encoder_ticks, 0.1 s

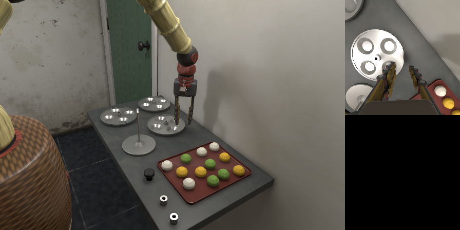R joints 1 41 26 73 -1 40 -41, 705 -18 826, 0 -1 -100, 65 -76 1, 38. Torso joints 244. Base. Camera 87 -620 1323, 59 64 -49, 75 -66 4
2064,2513,2341,2874,2039,2509,1576,38,244,0,0,2048

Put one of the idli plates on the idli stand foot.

2033,2498,2352,2894,2038,2494,1498,38,244,0,0,2048
